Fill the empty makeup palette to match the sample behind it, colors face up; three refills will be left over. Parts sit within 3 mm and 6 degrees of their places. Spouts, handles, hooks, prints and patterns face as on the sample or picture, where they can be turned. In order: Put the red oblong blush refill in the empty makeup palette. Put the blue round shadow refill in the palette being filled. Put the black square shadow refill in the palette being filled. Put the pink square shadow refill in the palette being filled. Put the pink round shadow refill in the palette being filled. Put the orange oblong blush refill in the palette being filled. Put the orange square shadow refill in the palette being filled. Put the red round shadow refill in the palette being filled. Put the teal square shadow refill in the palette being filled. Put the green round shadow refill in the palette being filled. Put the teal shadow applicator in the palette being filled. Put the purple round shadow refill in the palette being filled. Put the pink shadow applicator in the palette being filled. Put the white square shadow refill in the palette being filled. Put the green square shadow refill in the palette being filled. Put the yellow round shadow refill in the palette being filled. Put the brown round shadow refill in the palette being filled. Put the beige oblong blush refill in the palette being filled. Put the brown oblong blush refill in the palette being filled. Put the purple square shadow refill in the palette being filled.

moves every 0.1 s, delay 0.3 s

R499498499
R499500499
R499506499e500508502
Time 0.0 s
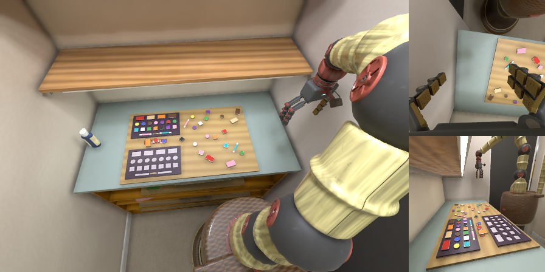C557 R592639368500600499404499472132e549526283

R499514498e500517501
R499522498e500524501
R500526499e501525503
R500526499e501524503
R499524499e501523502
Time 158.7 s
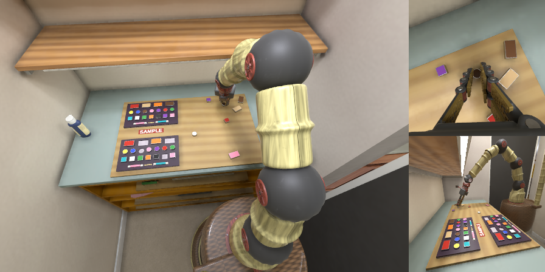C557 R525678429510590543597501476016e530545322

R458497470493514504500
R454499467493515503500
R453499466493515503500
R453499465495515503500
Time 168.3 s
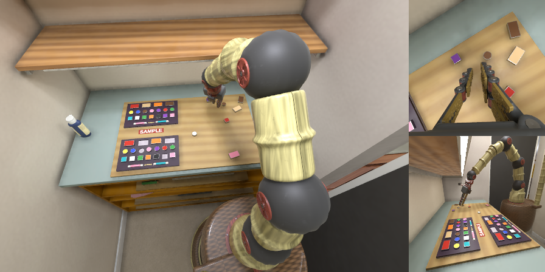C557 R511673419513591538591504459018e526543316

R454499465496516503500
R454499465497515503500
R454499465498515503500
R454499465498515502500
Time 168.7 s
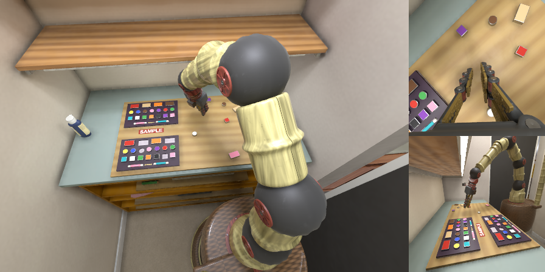C557 R492673406517594529580503440018e517542312

R454499465497516502500
R453500465497516502500
R453499465498515502500
R454499465498515501500
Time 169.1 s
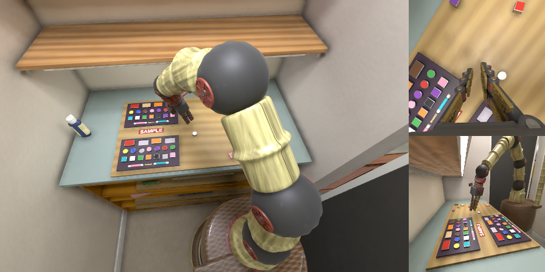C557 R474673393521595523566504425018e509543309

R454499465498515501500
R454499466498516501500
R454499465498516500500
R454499465498516500500
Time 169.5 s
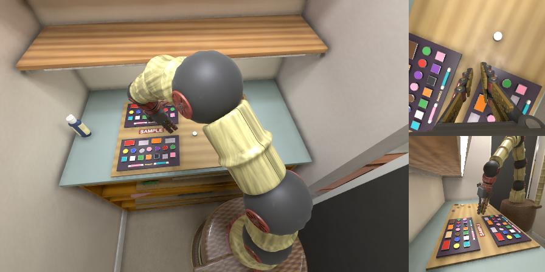C557 R456673379524596516548503412018e500545306

R455500465498515500500
R460502469498514500500
R466504474499512500500
R476504482499510500500
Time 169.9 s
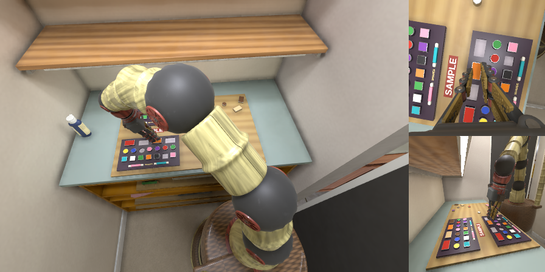C557 R437673366527596509528501404018e489549305

R486503488499507500500
R494501493
R499500497500501501500
hold
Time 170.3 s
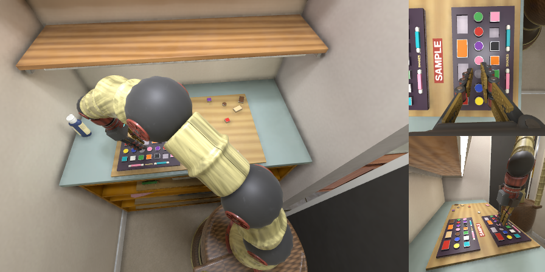C557 R425675357530595504512500401018e481554304

hold
R501498500
hold
hold
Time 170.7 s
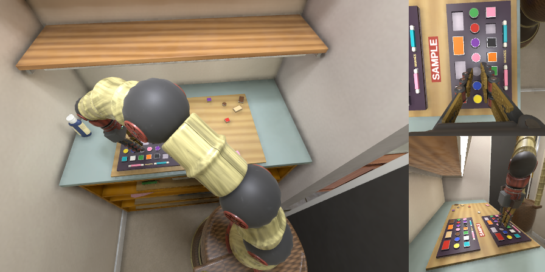C557 R424675355529596503510500401018e479555304

R502498500
hold
hold
hold
R506496503500498500520
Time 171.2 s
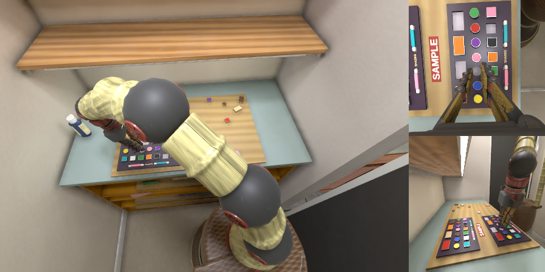C557 R424675356529596503511500401018e479555304

R512495507500495501500
R523493515500491501500
R533493521501488501500
R541494527501487501500
R545496531501485501500
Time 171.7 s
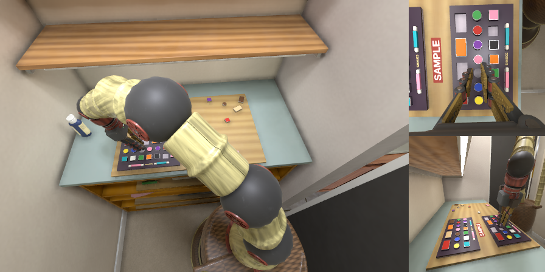C557 R426675357529596504514500401018e481554304

R547498533501485501500
R548499533502485500500
R547498533502485500500
R547497533502484499500
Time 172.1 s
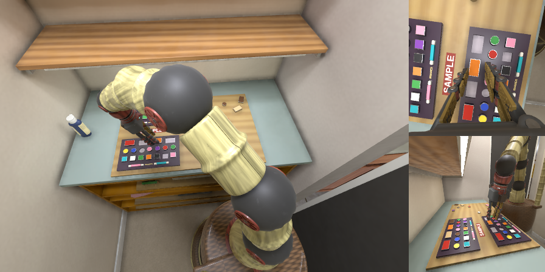C557 R440673368526596509531501405038e490549305

R548498533502484499500
R548499532502485499500
R548498533503485499500
R548497533503485499500
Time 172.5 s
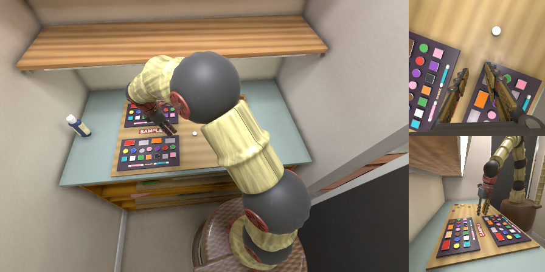C557 R456674379523596515548502412038e500545307

R548497533503485498500
R548498533503485498500
R548499533503485498500
R548498534503485498500
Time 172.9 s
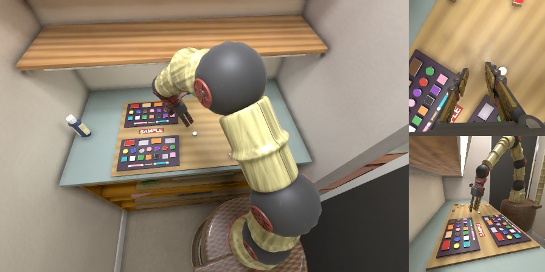C557 R477674394519596522568504427038e510543309

R548498533503485497500
R548498533503485497500
R547499533506485497500
R547500532509485497500
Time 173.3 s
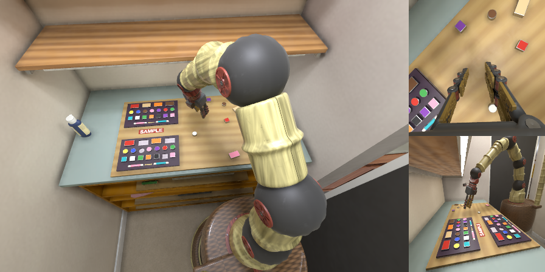C557 R495674408515595529582504443038e518542313

R543502528508486496500
R536503524505488496500
R525503518503491497500
R516503512502494498500
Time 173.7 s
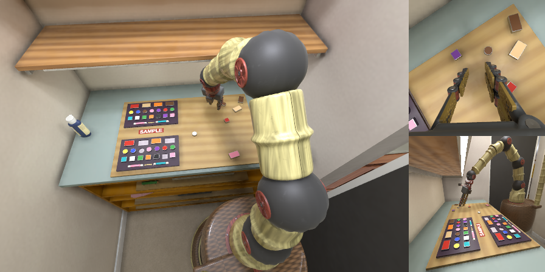C557 R514674421512592538592504462038e526543316

R508501505
R503499501501499499500
hold
hold
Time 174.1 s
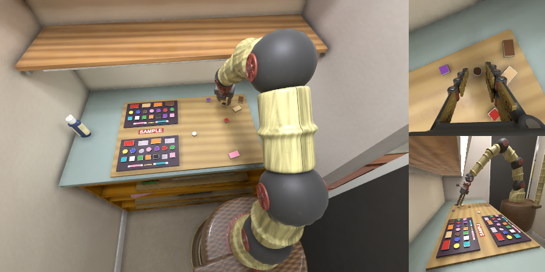C557 R524676428509590543597502474038e530545320

hold
hold
R500499499
R499499498
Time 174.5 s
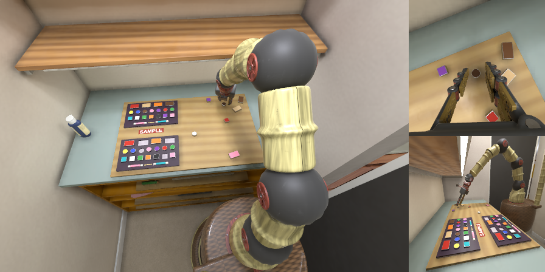C557 R525677429510589544597501476038e531545321

hold
R500498499
hold
hold
R500502501499500500500
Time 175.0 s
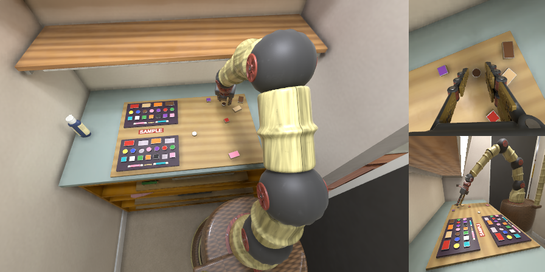C557 R525677429510589544597501476038e531545321

R499506502498500500500
R499510502497500500500
R500510500496500500484
R501506499
R501502499499500500500
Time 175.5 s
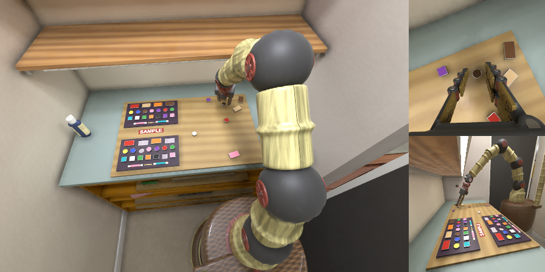C557 R525679430510590543597501476038e530546322

R501500499
hold
R500499499500500500483
hold
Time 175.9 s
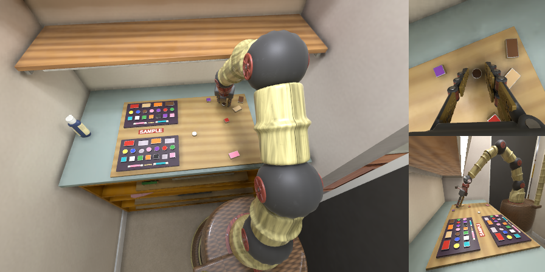C557 R525681430510591540597500476038e530547325

hold
R501498499
R501493499503500500497
R500486498505500501500
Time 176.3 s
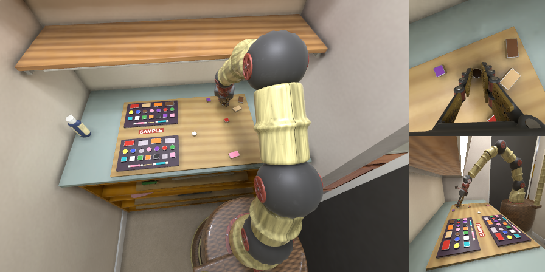C557 R525681430510591540597500476020e530548325

R495480494505502501500
R490480490503505502500
R479485484500509503500
R470490478496511503500
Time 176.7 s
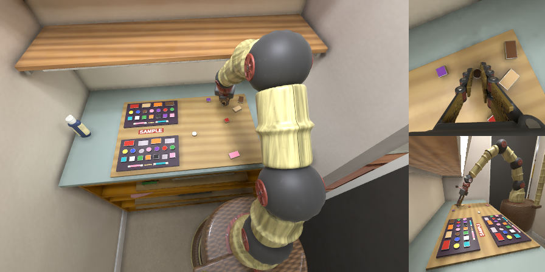C557 R525678429509590543597502476017e530546323

R460495472494513503500
R455498468493514503500
R453499466493515503500
R453499465494515503500
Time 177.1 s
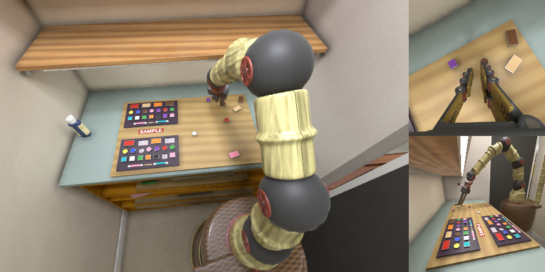C557 R515673423512591541593504464017e527543317

R453499465495516503500
R454500465496515503500
R454499465497515503500
R454499465497515503500
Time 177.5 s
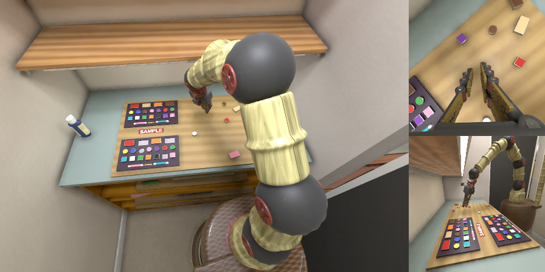C557 R497673410516594531583504445017e519542313

R454499465497515502500
R454499466498515502500
R454499465498516501500
R454499465498516501500
